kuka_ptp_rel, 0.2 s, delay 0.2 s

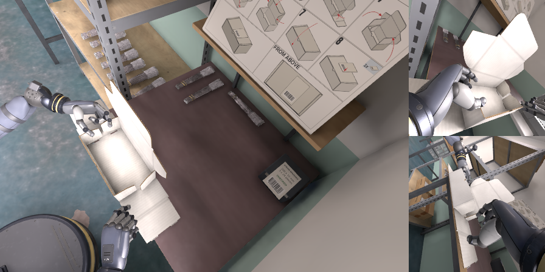R joints 2 39 -9 112 85 -38 -75, 532 -187 835, 67 28 -69, 21 82 54, 36, tips 15 12 124, 15 82 125, 6 44 74, -10 40 66, -22 40 59. L joints 18 12 2 89 77 -61 18, 595 120 855, 0 -97 -26, -100 0 -1, 29, tips 16 -16 124, 15 -78 125, 6 -43 74, -10 -41 66, -21 -39 60. Torso joints 618. Base. Camera 582 -327 1528, 37 30 -88, 79 -61 13

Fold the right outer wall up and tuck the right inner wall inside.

R: PTP_REL {A1 -3.52, A2 -7.58, A3 7.78, A4 -7.93, A5 13.21, A6 -8.62, A7 -15.55}
R: GRIP(52.9)
R: SET_thumb({thumb_x -0.1, thumb_y -3.4, thumb_z 0.1})
R: SET_index({index_x -0.1, index_y 3.5, index_z 0.1})
L: GRIP(33.9)
